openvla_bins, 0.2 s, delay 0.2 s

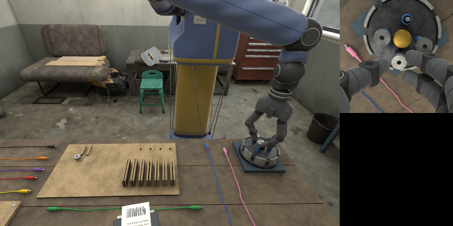R 343 96 661, -2 83 56, 77 37 -52, 19, tips 0 -21 177, 15 22 179, -15 19 178. Base. Camera 579, 1 -82 -57

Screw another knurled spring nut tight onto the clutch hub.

128 129 127 130 64 86 35 128 128 128 128 128 128 128 128 128 128 128 128
